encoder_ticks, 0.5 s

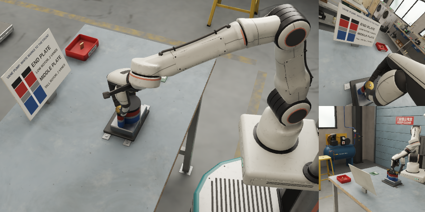R joints -20 12 95 -62 81 69, 638 80 134, 2 1 -100, 53 -85 0, 11, tips 21 45 176, 22 90 177, 9 64 89, -14 61 79, -31 59 72. Torso joints 403. Base. Camera 479 975 1097, 2 -69 -72, -100 -7 4
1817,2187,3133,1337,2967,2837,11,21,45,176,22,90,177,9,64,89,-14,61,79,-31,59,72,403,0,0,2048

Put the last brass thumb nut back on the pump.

1816,2194,3124,1337,2981,2828,23,21,34,176,22,100,178,9,62,96,-14,59,85,-30,56,76,403,0,0,2048
